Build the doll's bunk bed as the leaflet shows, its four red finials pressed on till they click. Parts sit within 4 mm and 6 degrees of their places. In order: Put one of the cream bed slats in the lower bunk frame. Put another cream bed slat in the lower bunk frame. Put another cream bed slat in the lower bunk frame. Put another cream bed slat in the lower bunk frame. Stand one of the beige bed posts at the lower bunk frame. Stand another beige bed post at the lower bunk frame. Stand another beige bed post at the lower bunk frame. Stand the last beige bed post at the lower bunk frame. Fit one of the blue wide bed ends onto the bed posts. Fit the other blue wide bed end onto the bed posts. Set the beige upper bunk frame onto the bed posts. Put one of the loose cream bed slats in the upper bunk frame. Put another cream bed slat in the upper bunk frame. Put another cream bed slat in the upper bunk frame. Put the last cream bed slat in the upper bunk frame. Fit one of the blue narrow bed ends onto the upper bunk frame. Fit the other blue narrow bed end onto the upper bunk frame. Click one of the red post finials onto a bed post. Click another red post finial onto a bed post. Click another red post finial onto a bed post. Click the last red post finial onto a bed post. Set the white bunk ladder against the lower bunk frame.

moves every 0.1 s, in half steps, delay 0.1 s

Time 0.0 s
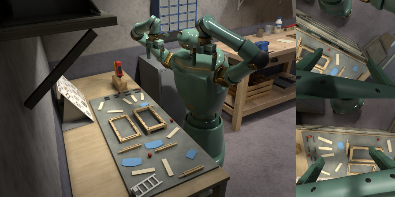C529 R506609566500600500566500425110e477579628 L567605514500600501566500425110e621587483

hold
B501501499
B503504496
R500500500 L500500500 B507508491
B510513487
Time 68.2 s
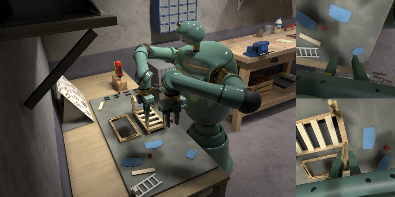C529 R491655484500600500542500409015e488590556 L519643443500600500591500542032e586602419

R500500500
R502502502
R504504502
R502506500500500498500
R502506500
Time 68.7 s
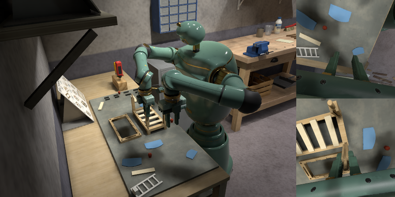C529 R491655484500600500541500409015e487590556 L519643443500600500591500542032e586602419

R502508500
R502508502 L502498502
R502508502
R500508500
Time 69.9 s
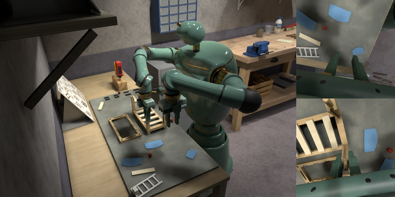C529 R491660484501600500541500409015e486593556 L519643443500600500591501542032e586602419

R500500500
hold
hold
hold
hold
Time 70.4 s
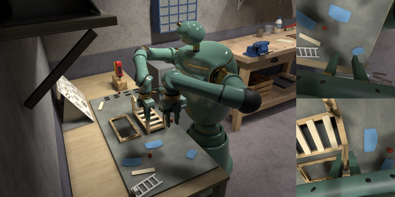C529 R491660484501600500541500409015e487593556 L519643443500600500591500542032e586602419

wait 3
R500498500500500500515
hold
hold
R502500502
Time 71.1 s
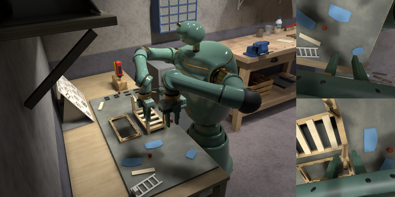C529 R491660484501600500541500409030e487593556 L519643443500600500591500542032e586602419

R502496502
R500484500
R500466502
R500444506
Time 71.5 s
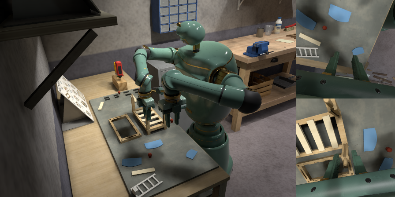C529 R491658484501600500542500409030e487593556 L519643443500600500591500542032e586602419

R501430516
R500432542
R499448570
R496470596
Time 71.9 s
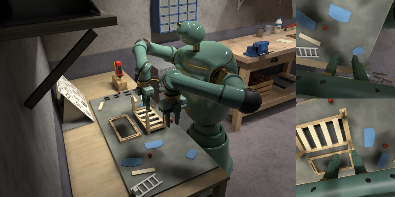C529 R491644491500600500541500409030e487584561 L519643443500600500591500542032e586602419

R496488612500500500500
R496496616
R496498618
R496504616
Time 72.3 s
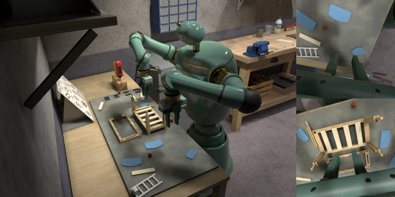C529 R489641514500600499542499409030e478578584 L519643443500600500591500542032e586602419

R496512612
R498538596
R499564580
R499586568
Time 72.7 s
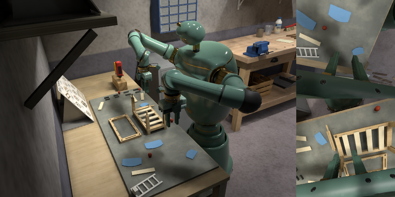C529 R488647537500600499542499409030e474579606 L519643443500600500591500542032e586602419

R498598560
R500596552
R502584544500498500500
R501562530
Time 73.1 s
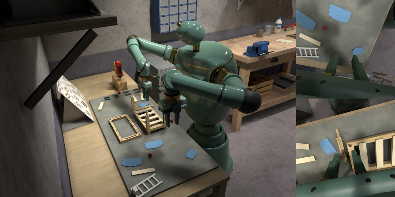C529 R488668549500600500542500409030e470590616 L519643443500600500591500542032e586602419

R501538516e496514504
R502516506
hold
hold
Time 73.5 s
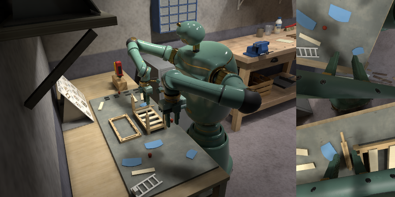C529 R488675552500600500542500409030e468594618 L519643443500600500591500542032e586602419

R500498500
hold
hold
R500498498
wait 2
R500498500500500500540
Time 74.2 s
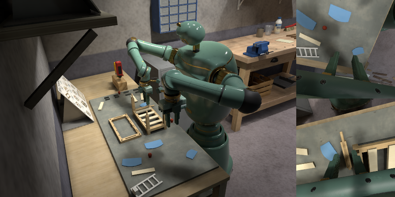C529 R488675552500600500542500409030e468594617 L519643443500600500591500542032e586602419

R500488500500500500540
R500478500500502500540
R500470502498512500536
R498468500496526498500
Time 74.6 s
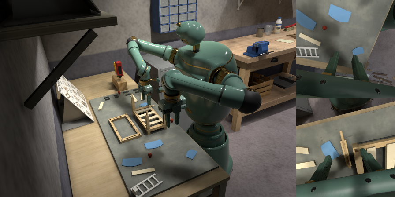C529 R488673552500600500542500409082e469593618 L519643443500600500591500542032e586602419

R498480500494546496500
R496496498494564494500
R494504498492574490500
R492506498492576488500
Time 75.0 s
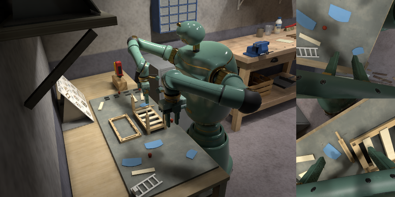C529 R487669552502600495509495400106e469593622 L519643443500600500591500542032e586602419

R494506498494576488500
R494506498493578486500
R494506498493578484500e503520526
R494506498493576484500
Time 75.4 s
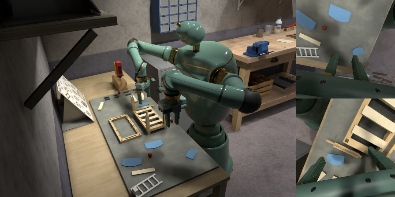C529 R485670551506599487451492413106e469600628 L519643443500600500591500542032e586602419

R496508498495570484500
R496512500497560486500
R496514500498540490500
R500514500498518494500
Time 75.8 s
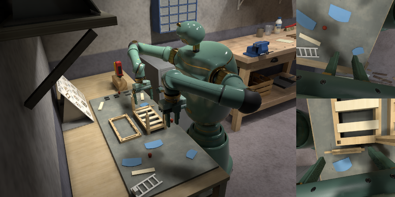C529 R484672551509597480413498451106e470605633 L519643443500600500591500542032e586602419

R502508500500506498500
R500502500500502500500
R500498500
hold
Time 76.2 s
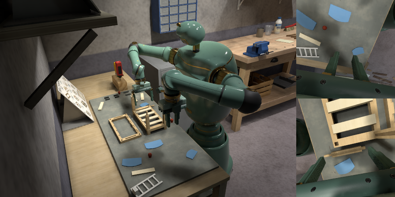C529 R483674551510597478409500459106e470606634 L519643443500600500591500542032e586602419

hold
hold
R502514498
R502528498500498500500
R502532500
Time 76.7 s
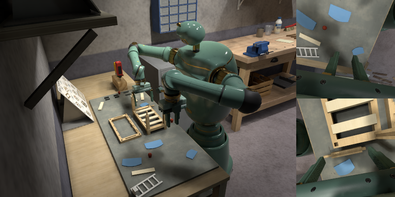C529 R484676550510597478409500459106e470607633 L519643443500600500591500542032e586602419

R502528502
R500520500
R500512500
hold
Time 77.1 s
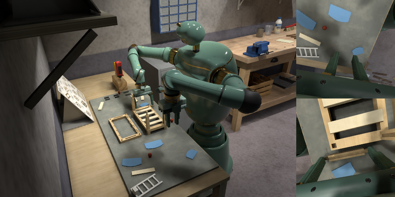C529 R484682550510597478409501458106e469610632 L519643443500600500591500542032e586602419

hold
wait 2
R502500500500500502460
R502500500500500502460
R500498502500500500460
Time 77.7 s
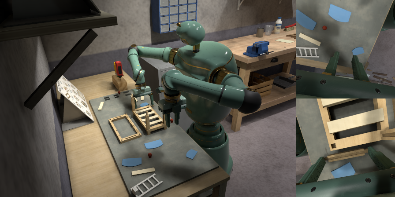C529 R484682550510597478409500459098e469611632 L519643443500600500591500542032e586602419

R500498502500500500490
R500498500498500500490
R502490500500500500490
R500480502500498500500
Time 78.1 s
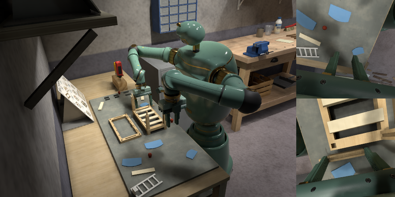C529 R484682550510597478409500458089e469611632 L519643443500600500591500542032e586602419

R484472503500488500500
R464470507502476500500
R436482514502460502500
R413494519502446502500
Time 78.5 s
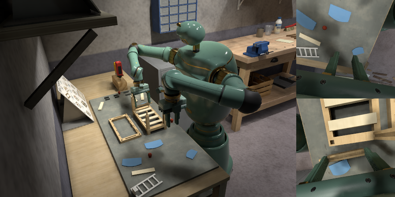C529 R480677551512597479413500450089e470608634 L519643443500600500591500542032e586602419

R401500522502438500500
R399502520500436500500
R413508517500444500500
R428514515500454502500
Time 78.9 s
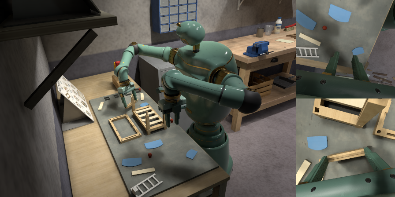C529 R459676555520597486444500417089e469606631 L519643443500600500591501542032e586602419

R456516510500470502500
R482514505500488502500
R496510502500496502500
hold
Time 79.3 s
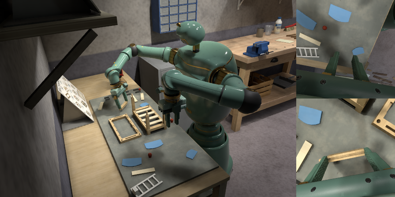C529 R448679557522597491464499407089e467607625 L519643443500600500591500542032e586602419

R500500500500500500500
hold
hold
R502504502
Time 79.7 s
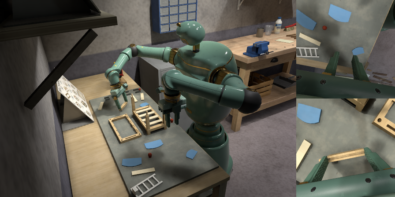C529 R448680557522597491465499406089e467608625 L519643443500600500591500542032e586602419

R502510502
R502510500
R500506500
hold
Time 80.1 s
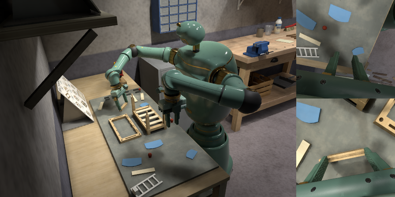C529 R448682557522597491465499406089e467609625 L519643443500600500591500542032e586602419

hold
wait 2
R502500500500500500515
hold
hold
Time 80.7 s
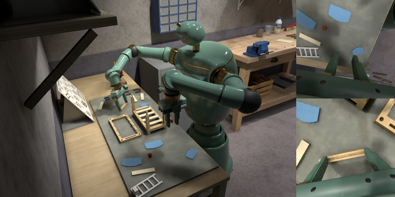C529 R448682557522597491465499406098e467609625 L519643443500600500591500542032e586602419

hold
R500496500
R500488500
R502478500500502500500
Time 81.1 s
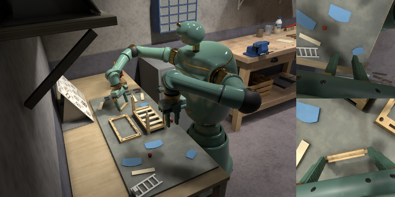C529 R448682557522597491465499406104e467609625 L519643443500600500591500542032e586602419

R502468502498512502500e507482514
R502464504494526504500e511482530
R504476508488546508500
R504490510482566509500
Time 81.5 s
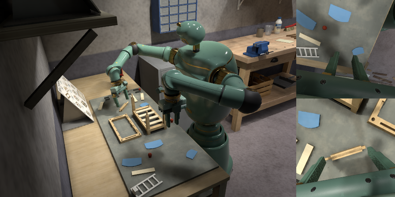C529 R448675558518597485452496413104e468605629 L519643443500600500591500542032e586602419

R502494510476576505500
R504496510472578501500
R504496510468578497500
R504496510464576491500
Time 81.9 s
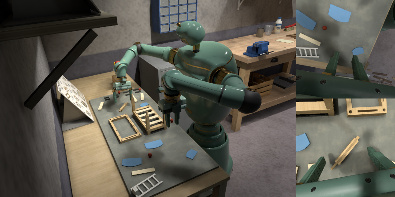C529 R449674560500593462413481455104e475610645 L519643443500600500591500542032e586602419

R506496512459574485500
R506494512457570484500
R504498510459562481500
R504502510461552479500
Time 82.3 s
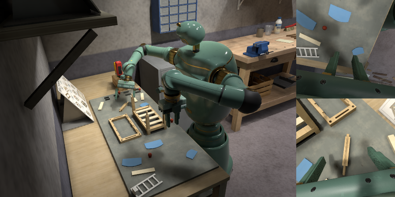C529 R450674562482578441402487513104e486617660 L519643443500600500591500542032e586602419

R504506508473532485500
R504510504486514493500
R502506500494506498500
R502502500
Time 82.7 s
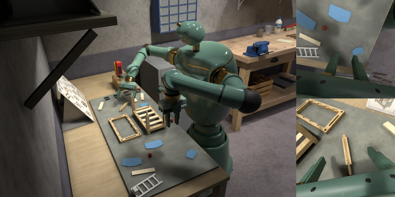C529 R450675563475569432406500535104e492620666 L519643443500600500591500542032e586602419

hold
hold
R498504502500500498460
R496510502500500498460
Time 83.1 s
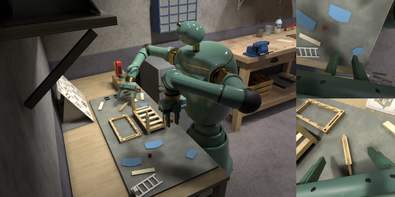C529 R450675563475569432406500535099e492620666 L519643443500600500591500542032e586602419

R498516500500500498460
R502520500500500500468e494498494
R502524502
R500526502
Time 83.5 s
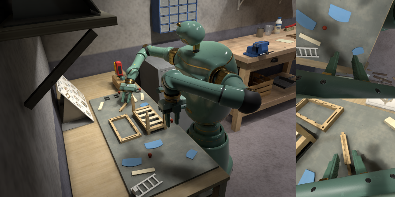C529 R450679563475569432406501535032e491620665 L519643443500600500591500542032e586602419

R500522500
R500512500
hold
hold
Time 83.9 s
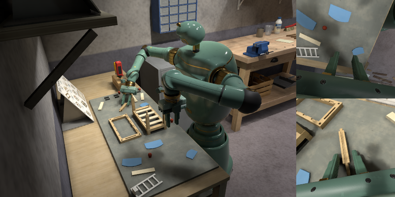C529 R450684563475569432406501535032e490621664 L519643443500600500591500542032e586602419

hold
R502500500500500500468
hold
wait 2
R500492500
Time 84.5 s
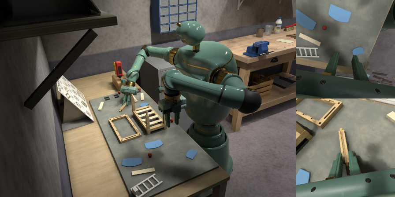C529 R450684563475569432406501535015e490621664 L519643443500600500591500542032e586602419

R500480500
R504464500506502492500
R512446496513506479500
R522438489521510467500
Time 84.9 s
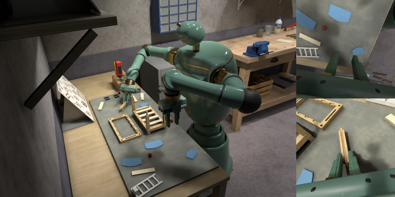C529 R450679563477571434407503536015e490620664 L519643443500600500591500542032e586602419

R530436487530514455500
R536434487538516449500e446446436
R540432487542518448500
R544434486544520450500
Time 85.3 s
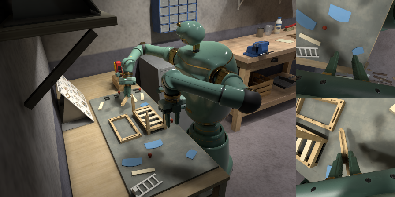C529 R456666561496588452415522547015e483612656 L519643443500600500591500542032e586602419

R549444482546520452500
R557460476550520454500
R565480470550520456500
R573492465552520458500
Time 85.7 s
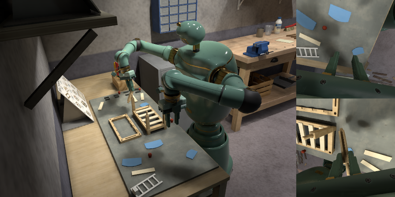C529 R467654557525595483433529569015e472600637 L519643443500600500591500542032e586602419

R575494463555520462500
R573494461553518466500
R569498463551516468500
R553502472541512474500
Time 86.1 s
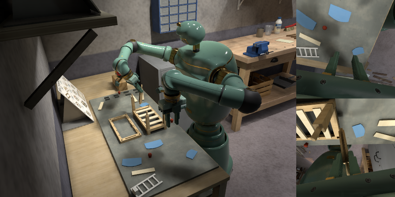C529 R483653549552584515452514587015e467597613 L519643443500600500591500542032e586602419

R531506483525508485500
R516508493512504494500
R508504500
hold
